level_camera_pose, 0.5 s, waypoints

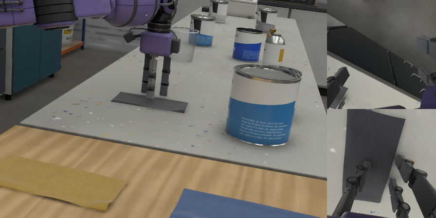R 11 382 1394, 0 100 0, 18 0 98, 46. L -397 199 1508, 0 100 0, -55 0 84, 128. Camera 412, 3 30 95, 99 -11 0
R503596598500600500518500598046 L401550627500600500445500584128

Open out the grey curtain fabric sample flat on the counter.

R504596600500600500518500598046
